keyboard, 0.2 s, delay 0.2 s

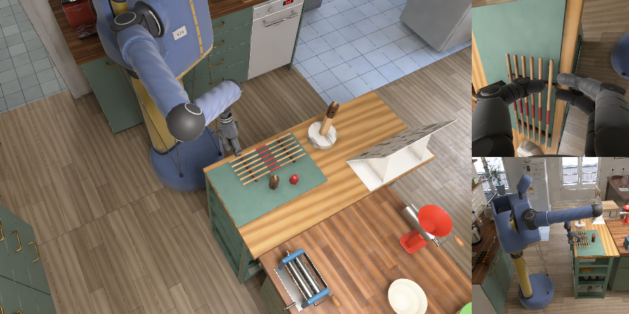R 27 1452 881, 19 93 -33, -45 38 81, 19, tips 0 -21 158, 15 20 160, -15 20 161. Base. Camera 2419, 2 86 50, 100 -3 0

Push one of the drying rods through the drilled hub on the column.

> d3 f15 s5 x1
